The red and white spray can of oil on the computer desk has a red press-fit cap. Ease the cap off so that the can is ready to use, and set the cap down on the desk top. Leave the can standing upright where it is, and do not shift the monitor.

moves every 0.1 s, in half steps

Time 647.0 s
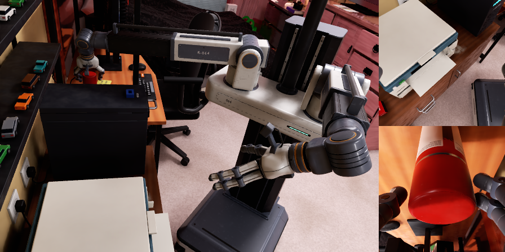C535 R407668564491591540403500477069t500454646i512540646m488540646e437610536 L543613373434561543556502583126t500575645i512426647m488426647e594579370

Rt500505500i500495500m500495500
Rt500505500i500495500m500495500
Rt500505500i500495500m500495500
Rt500505500i500497500m500497500
Rt500516497i500488498m500489498
Rt500527494i500480496m500480496
Rt500530492i500476495m500476495
Rt500531492i500474494m500475494
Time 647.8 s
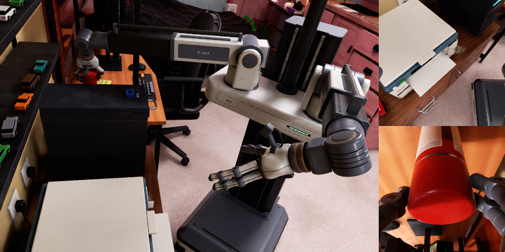C535 R407668563491591540403500477058t500461645i512536646m488535646e438610536 L543613373434561543556502583126t500575645i512426647m488426647e594579370

Rm500475494
Ri500475494
hold
R502494501
R502490501
R502484501
R503478500
R503474500
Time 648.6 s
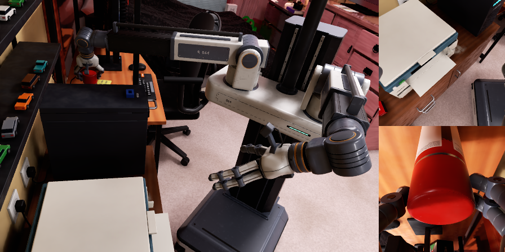C535 R407666564491591540403500477058t500461645i512535646m488535646e438608536 L543613373434561543556502583126t500575645i512426647m488426647e594579370

R501470498
R503470500
R503474500
R502482501
hold
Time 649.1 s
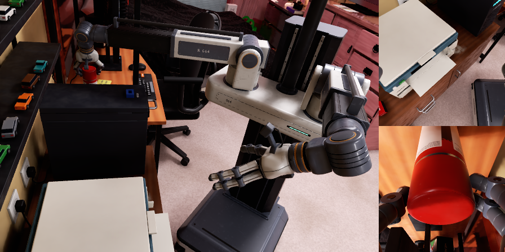C535 R407660563491591540403500477058t500461645i512535646m488535646e438604536 L543613373434561543556502583126t500575645i512426647m488426647e594579370

hold
hold
R508482493 L492500516502500501500t500491500i500509500m500509500
R511468486500498500500 L478502534502500504500t500488500i500512500m500512500
R518456478500496500500 L465502549502500504500t500489500i500511500m500511500
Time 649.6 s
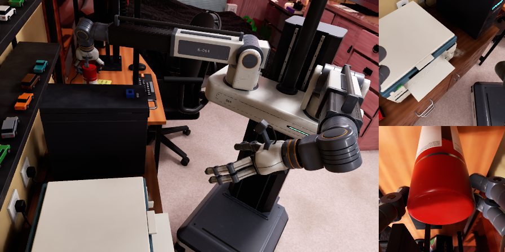C535 R408657562490591539403500476058t500461645i512535646m488535646e439601535 L539613378433560543556502583113t500566646i512436647m488436647e593580373

R520448475500496500500 L458504561503498505500t500492500i500511500m500511500
R524436470500496500500 L447506575505498507500t500493500i500509500m500509500
R528430466500494500500 L442508584504498508500t500494500i500504500m500504500
R526426465500494500500 L438506586504498508500i500499500m500499500
R526426465500494500500 L438506586504498508500t500498501i500506500m500506500
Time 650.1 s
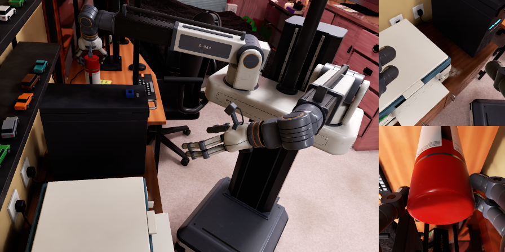C535 R414640553488591539404500471058t500461645i512535646m488535646e446588528 L523615399429554544554502584096t500556646i512444647m488444647e584584390

R525426463500494500500 L438506586505500507500t500502500i500503500m500503500
R523426465500494500500 L439506587507500508500t500499500i500502500m500502500
R522426466500496500500 L439506587505498509500t500485499i500509500m500509500
R522426464500496500500 L438506589505498509500t500497499i500499500m500499500
R520426462500494500500 L438506589507498508500t500495500i500504500m500504500
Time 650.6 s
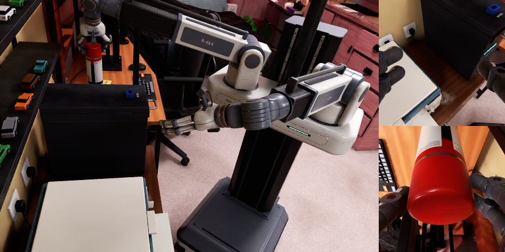C535 R419622543486591538406500466058t500461645i512535646m488535646e452573520 L506617422425547546553502585082t500550646i512450647m488450647e572590409

R520428462500494500500 L438506586505498509500t500506500i500495500m500495500
R522430461500496500500 L438506586505498509500
R521434458500496500500 L438506586505498509500
R522440454500494500500 L438506586505498509500
R523446452500494500500 L439506587507498511500
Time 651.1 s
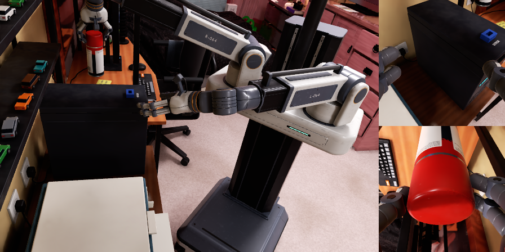C535 R424606532484591537408500461058t500461645i512535646m488535646e457559512 L489620446421539547552502585090t500554646i512447647m488447647e561595427

R526454446500494500500 L439504587507498511500
R527462442500494500500 L438504586505498509500
R528472437500494500500 L438504586507500508500
R527478435500494500500 L438504586508500509500
R527486432500492500500 L438504586507498511500
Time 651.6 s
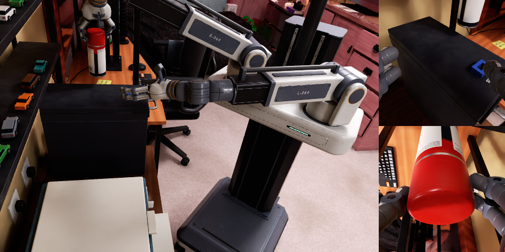C535 R430598516482591537410500456058t500461645i512535646m488535646e464553499 L471621469418529549551500586091t500554646i512447647m488447647e547601444

R529492433500492500500 L441504586507498511500
R528498437498494499500 L447502575505498509500
R524500445498496499500 L456502564504498508500
R520502457500496500500 L466502552503498505500
R515500469500496500500 L474500538503498505500
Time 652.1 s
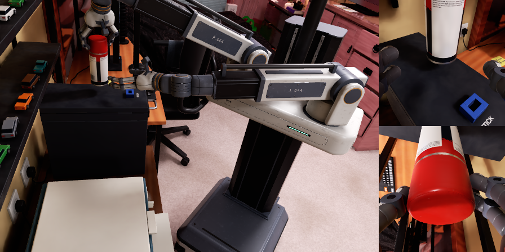C535 R435599501480591536413500452058t500461645i512535646m488535646e470553487 L458623487415522548550500587091t500554646i512447647m488447647e536606460

R509498482 L488498518
L499496507
hold
hold
hold
hold
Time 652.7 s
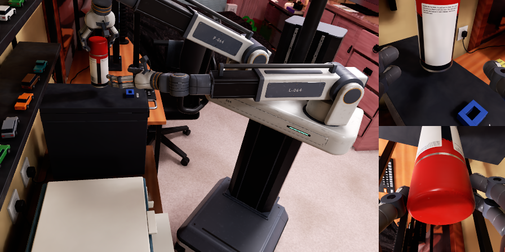C535 R436600500480591535413500451058t500461645i512535646m488535646e470553485 L457623488415521548549500587091t500554646i512447647m488447647e535607462

L504496498
L506494499
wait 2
L503496500
hold
L496498502t500494500i500504500m500504500
L477504507
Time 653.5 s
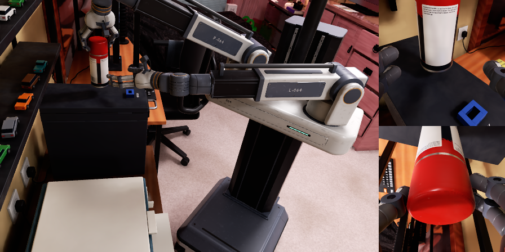C535 R436600500480591535413500451058t500461645i512535646m488535646e470553485 L457622488415521548549500587089t500553646i512447647m488447647e534607462

L457508514
L445510520i500504500m500504500
L444512524i500504500m500504500
L446512528i500504500m500504500
L451510525t500498500i500504500m500504500
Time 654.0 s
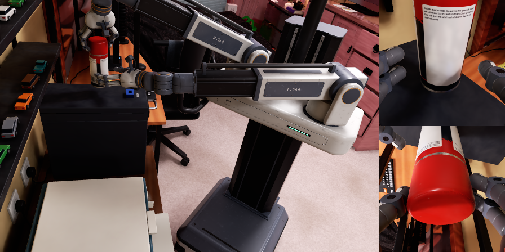C535 R436600500480591535413500451058t500461645i512535646m488535646e470553485 L443626494415521548549500587078t500549646i512453647m488453647e520610466

L462506521t500497500i500504500m500504500
L476504517i500504500m500504500
L491500508t500497500i500504500m500504500
Li500504500m500504500
Lt500497500i500505500m500505500
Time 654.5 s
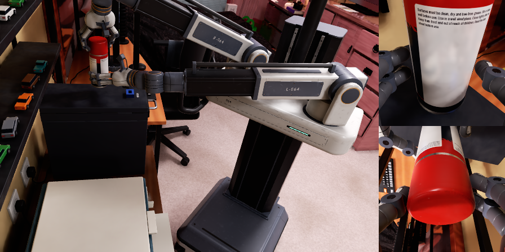C535 R436600500480591535413500451058t500461645i512535646m488535646e470553485 L437628497415521548549500587068t500544646i512460647m488460647e514612469

Lt500496500i500505500m500505500
Li500505500m500505500
Lt500496500i500505500m500505500
Lt500497499i500502499m500502499
Lt500485497i500510498m500510498
Lt500474494i500519496m500519496
Lt500469492i500523495m500523495
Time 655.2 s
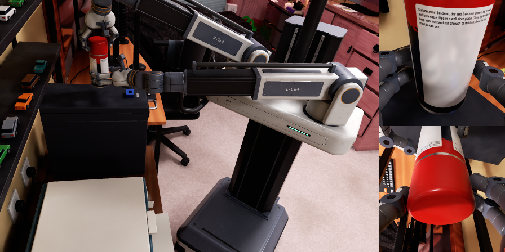C535 R436600500480591535413500451058t500461645i512535646m488535646e470553485 L437628497415521548549500587059t500540645i512463646m488463646e514612469

Li500523495m500523495
Lt500469492i500525494m500525494
hold
R503492500
R503488500
R503486500
R504484501
R504480501
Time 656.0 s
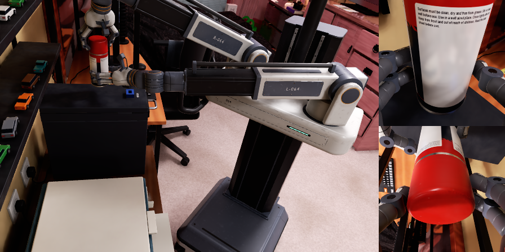C535 R436599500480592535413500451058t500461645i512535646m488535646e470553485 L437627497415520548549500587059t500540645i512464646m488464646e514611469

R503478500
R503478500
R503478500
R503472500
R503468500
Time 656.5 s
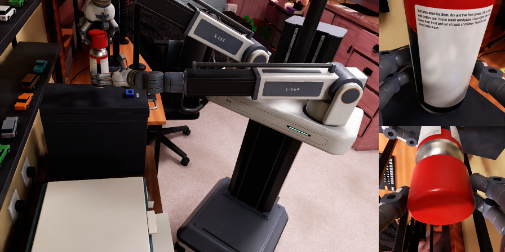C535 R436593500480591535413500451058t500461645i512535646m488535646e470548485 L437628497415521548549500587059t500540645i512464646m488464646e514612469

R503466500
R503466500
R504472501
R504478501
hold
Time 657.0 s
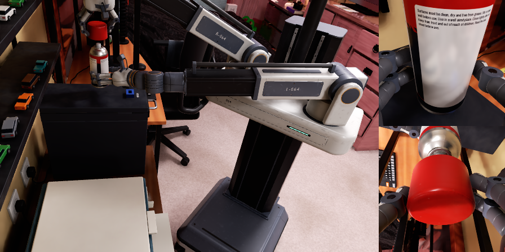C535 R436586500480591535413500451058t500461645i512535646m488535646e470542485 L437628497415521548549500587059t500540645i512464646m488464646e514612469

hold
hold
R497488516500504500500
R489478535500510500500
R482478557500518500500
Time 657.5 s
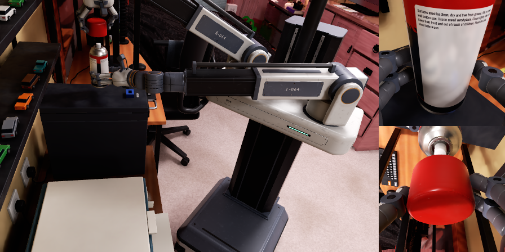C535 R435584503482591536411500454058t500461645i512535646m488535646e467540488 L437628497415521548549500587059t500540645i512464646m488464646e514612469

R479486573502522501500
R476508586502526501500
R475530591500528500500
R475550588500528500500
R480562582500526500500
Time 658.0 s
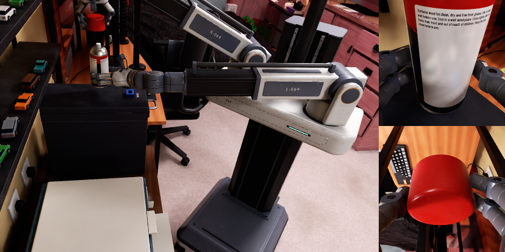C535 R428589525491591539403500476058t500461645i512535646m488535646e457544504 L437628497415521548549500587059t500540645i512464646m488464646e514612469

R487572577502524501500
R492578571502522501500
R495584563499522502500
R497588554499522502500
R501592547500520500500
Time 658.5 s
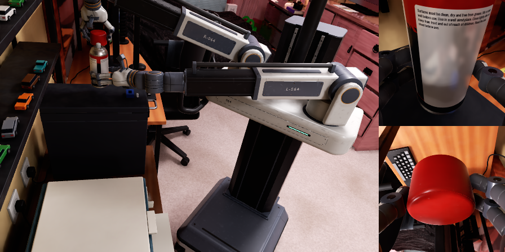C535 R425611543499592540400500497058t500461645i512535646m488535646e450562519 L437628497415521548549500587059t500540645i512464646m488464646e514612469

R505596538502520501500
R509600530502520501500
R511602524500520500500
R512604520500518500500
R512604517499518502500
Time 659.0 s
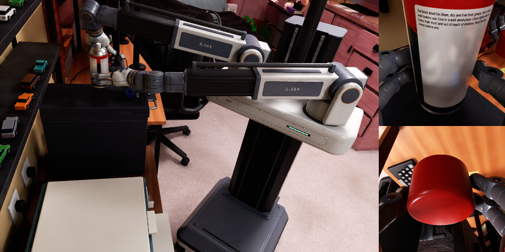C535 R427639552507591541401500515058t500461645i512535646m488535646e448586525 L437628497415521548549500587059t500540645i512464646m488464646e514612469

R512602517499520502500
R512602520500520500500
R511602522500518500500
R511602524499518502500
R514600527499518502500
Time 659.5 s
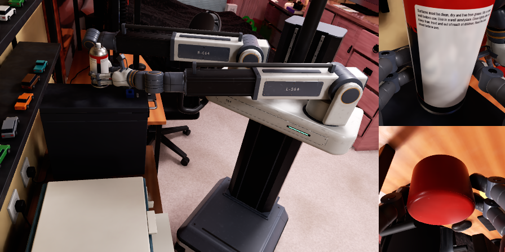C535 R429667557513591539405500532058t500461645i512535646m488535646e447610531 L437628497415521548549500587059t500540645i512464646m488464646e514612469

R516598528500518500500
R515596525500516500500
R515590523499514502500
R513576519499510502500
R510562513500506500500
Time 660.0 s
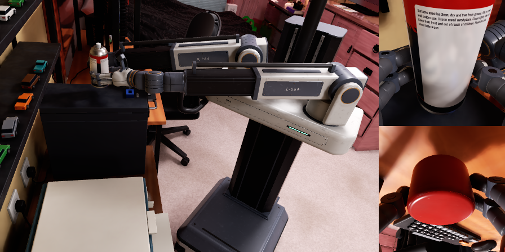C535 R433693563519591536411500545058t500461645i512535646m488535646e446631538 L437628497415521548549500587059t500540645i512464646m488464646e514612469

R507546508
R505530504
R504514501
hold
hold
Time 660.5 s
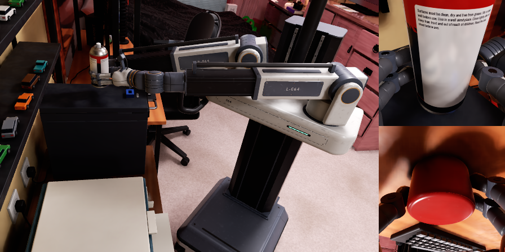C535 R433700565519591536411500546058t500460645i512535646m488535646e446637539 L437628497415521548549500587059t500540645i512464646m488464646e514612469

R502500501t500523495i500481496m500481496
Rt500508499i500493499m500493499
Rt500499500i500501500m500501500
Rt500498500i500502500m500502500
Rt500497500i500503500m500503500
R503498500t500497500i500504500m500504500
Rt500488500i500513500m500514500
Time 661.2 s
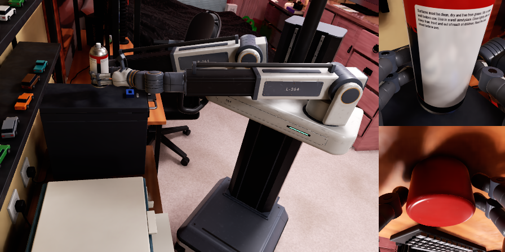C535 R434701565519591536411500546067t500456645i512540646m488539646e446638539 L437628497415521548549500587059t500540645i512464646m488464646e514612469

Ri500514500m500515500
Rt500492500
hold
hold
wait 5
R503494500
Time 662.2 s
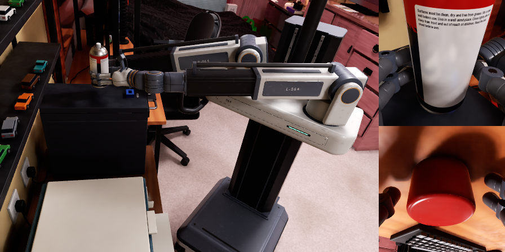C535 R434701565519591536411500546089t500446645i512552646m488553646e446638539 L437628497415521548549500587059t500540645i512464646m488464646e514612469

R500482497
R499466494
R498446490500498500500
R496430486500496500500
R492412481500490500500
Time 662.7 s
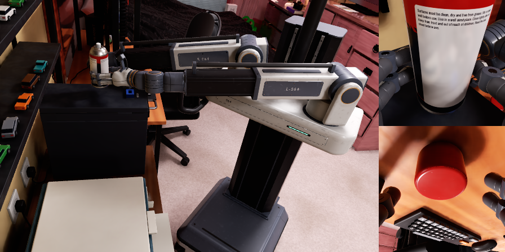C535 R432688562518591536410500544089t500446645i512552646m488553646e446629537 L437628497415521548549500587059t500540645i512464646m488464646e514612469

R490402477500486500500
R492394475500482500500
R490390477500480500500
R489388478502480501500
R488388480502482501500
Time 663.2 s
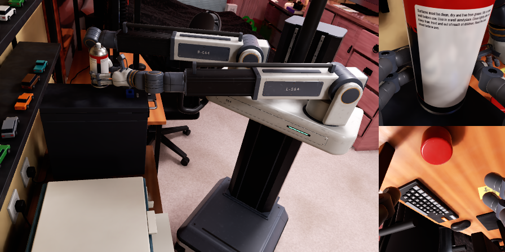C535 R429660556511591539404500528090t500446645i512552646m488553646e448606530 L437628497415521548549500587059t500540645i512464646m488464646e514612469

R488388483500484500500
R487390484500484500500
R488390483500482500500
R489388478501482498500
R494390472501480498500
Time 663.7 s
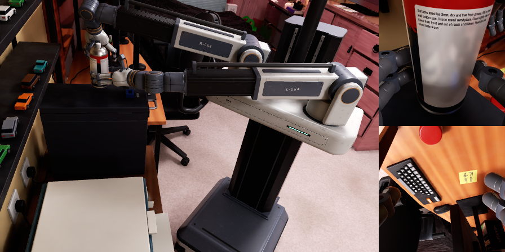C535 R425631551505591540401500512090t500446645i512552646m488553646e448582526 L437628497415521548549500587059t500540645i512464646m488464646e514612469

R498394465500480500500
R504398454500478500500
R508404442500476500500
R513412430500474500500
R516418423500474500500
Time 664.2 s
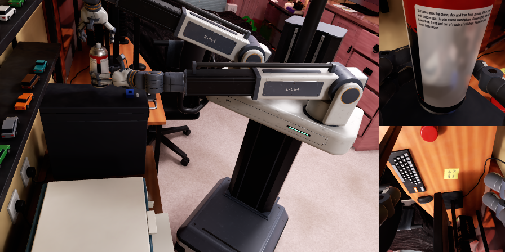C535 R426607536496592540400500490090t500446645i512552646m488553646e452560514 L437628497415521548549500587059t500540645i512464646m488464646e514612469

R518426417500472500500
R521432414500472500500
R526444408500470500500
R530454406500470500500
R531470412500472500500
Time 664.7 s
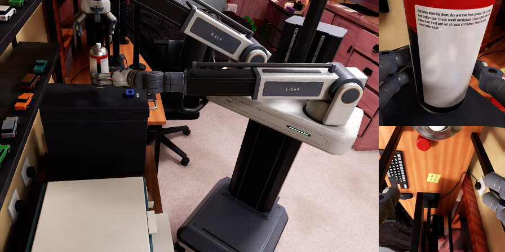C535 R432592512485591538407500464090t500446645i512552646m488553646e462547496 L437628497415521548549500587059t500540645i512464646m488464646e514612469

R529486420500474500500
R526498436500478500500
R521504455500486500500
R513502477500492500500
hold
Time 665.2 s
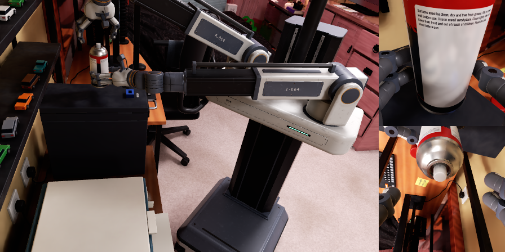C535 R436592500480591536413500451090t500446645i512552646m488553646e470547485 L437628497415521548549500587059t500540645i512464646m488464646e514612469

hold
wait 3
R506498499
hold
hold
hold
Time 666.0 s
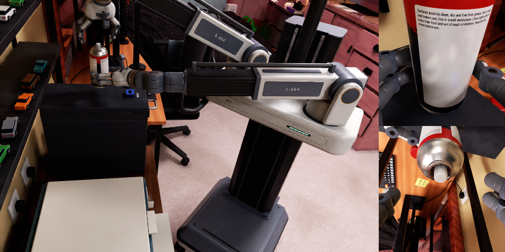C535 R436592500480591536413500451090t500446645i512552646m488553646e470547485 L437628497415521548549500587059t500540645i512464646m488464646e514612469

R502516501t500508500i500494500m500495500
R503536503
R504552501m500495500
R504556501t500501500i500494500m500495500
R503552500i500495500m500495500
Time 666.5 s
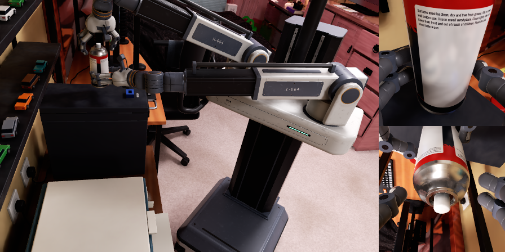C535 R436604500480591536413500451076t500453645i512545646m488547646e471556485 L437628497415521548549500587059t500540645i512464646m488464646e514612469

R502542501t500501500i500495500m500495500
R503528500t500502500i500495500m500495500
R504516501t500503500i500495500m500495500
R504506501t500504500i500495500m500495500
Rt500505500i500495500m500495500
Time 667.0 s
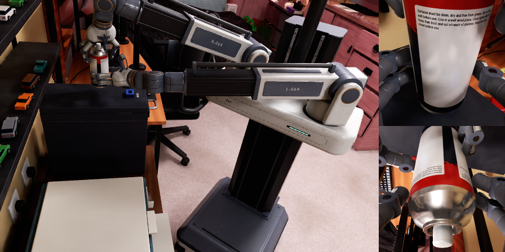C535 R436611500480591536413500451066t500456645i512539646m488540646e471563485 L437628497415521548549500587059t500540645i512464646m488464646e514612469

Rt500505500i500499500m500495500
Rt500505500m500495500
Rt500500501i500501500m500495500
Rt500510499i500491499m500493499
Rt500522495i500482497m500484497
Rt500532491i500476495m500477495
Rt500530492
Rt500531491i500475494m500475494
Lt500477495i500519496m500519496
Lt500492499i500507499m500507499
Lt500501500i500499500m500499500
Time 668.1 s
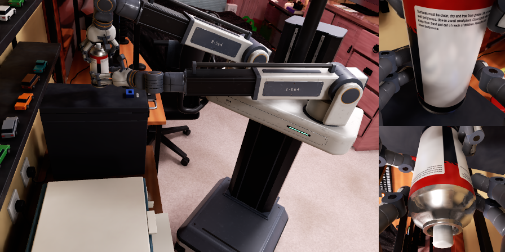C535 R436611500480591536413500451058t500462645i512537646m488536646e471563486 L437628497415521548549500587060t500541645i512463646m488463646e514612469

Lt500502500i500498500m500498500
Lt500503500i500497500m500497500
Lt500503500i500496500m500496500
Lt500512500i500487500m500487500
Lt500512500i500485500m500485500
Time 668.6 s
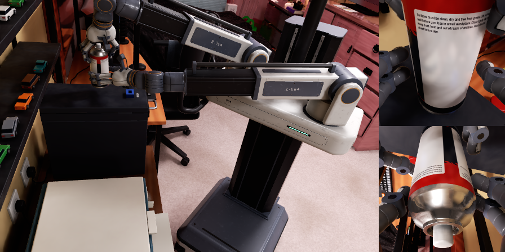C535 R436611500480591536413500451058t500462645i512537646m488536646e471563486 L437627497415521548549500587078t500549645i512454647m488454647e514612469

hold
hold
Li500498500m500498500
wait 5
L506496499
L516492493
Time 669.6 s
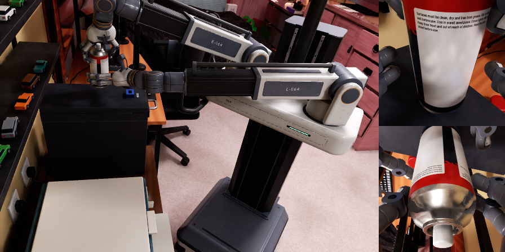C535 R436611500480591536413500451058t500462645i512537646m488536646e471563486 L437628497415521548549500587093t500555645i512446647m488446647e514612469

L532488482
L551484472
R502494501 L563482466
R497492516500502500500 L571478463
R491492534 L573478461
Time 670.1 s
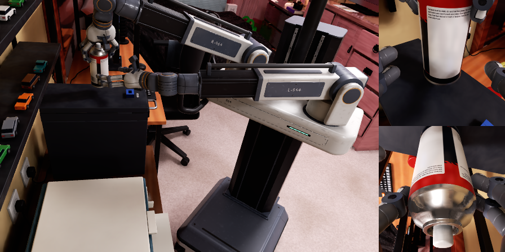C535 R436611501480591536413500451058t500462645i512537646m488536646e471563486 L450624489415521548549500587093t500555645i512446647m488446647e527608463

R484490551500504500500 L565480468
R478490565499506502500 L550482473
R474496579499506502500 L528488484
R471504587500508500500
R468518590500508500500
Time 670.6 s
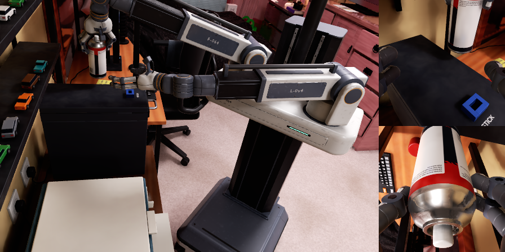C535 R429611520482592536410500456057t500462645i512537646m488536646e464563501 L460621484415521548549500587093t500555645i512446647m488446647e537606458

R466534586502508501500
R470552579502508501500
R473564568502508501500
R475572562500508500500
R476576555500508500500
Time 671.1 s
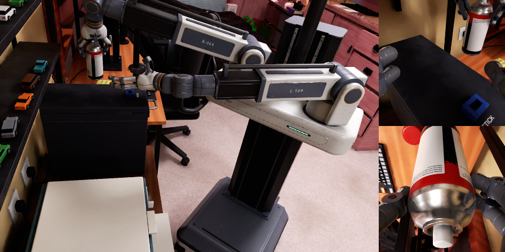C535 R421626540485591538407500463057t500462645i512537646m488536646e455575517 L460621484415521548549500587093t500555645i512446647m488446647e537606458

R477580551500508503500
R477582548500508503500
R475582547500508500500
R475582544500508500500
R474584541500508500500
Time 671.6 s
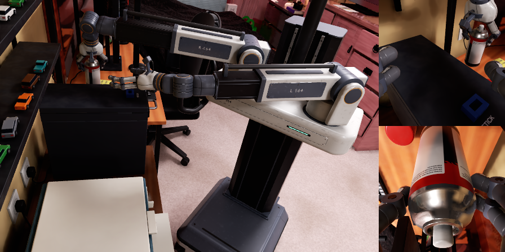C535 R413650553488591539405500470057t500462645i512537646m488536646e446595528 L460621484415521548549500587093t500555645i512446647m488446647e537606458

R476584539502508501500
R477582535502508501500
R482576532499508502500
R487566523
R493554515500502500500
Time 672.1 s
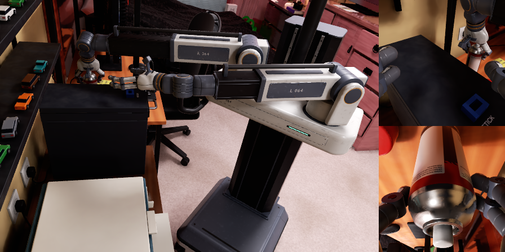C535 R407672562491592539403500476057t500462645i512537646m488536646e438613535 L460621484415521548549500587093t500555645i512446647m488446647e537606458

R498538509
R501524506
R503510503
hold
hold
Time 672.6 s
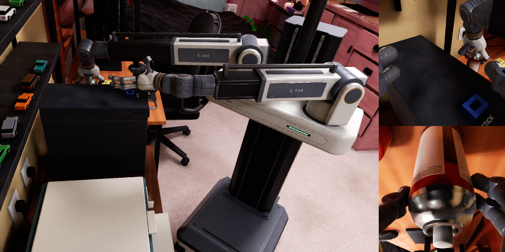C535 R407678564491591540403500477057t500462645i512537646m488536646e438619536 L460621484415521548549500587093t500555645i512446647m488446647e537606458

hold
R501500498t500516497i500487498m500487498
Rt500499500i500499500m500499500
Rt500499500i500501500m500501500
Rt500498500i500503500m500503500
Rt500498500i500504500m500504500
Rt500493500i500508500m500509500
Rt500484500i500514500m500515500
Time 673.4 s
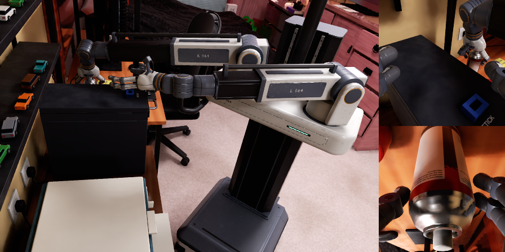C535 R407679564491591540403500477068t500457645i512542646m488541646e437620536 L460621484415521548549500587093t500555645i512446647m488446647e537606458

Rt500488500
Rt500493500m500508500
Ri500503500
hold
hold
R503496500
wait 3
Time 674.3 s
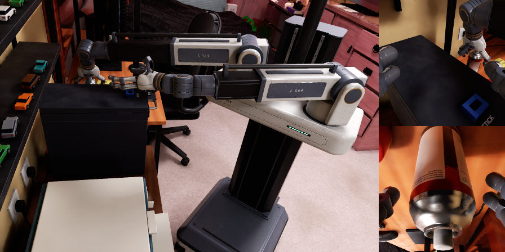C535 R407679564491591540403500477091t500445645i512554646m488553647e438619536 L460621484415521548549500587093t500555645i512446647m488446647e537606458

R501488498
R502474494
R505458491
R509440486
R514424483
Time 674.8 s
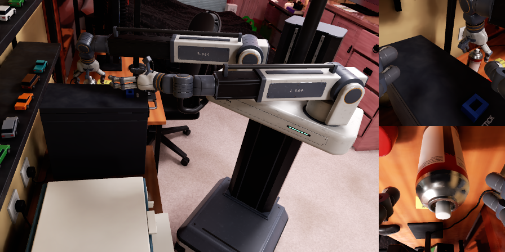C535 R408669561491591540403500477091t500445645i512554646m488553647e438613534 L460621484415521548549500587093t500555645i512446647m488446647e537606458

R518408481
R524404480
R531410481
R531424484
R529440487
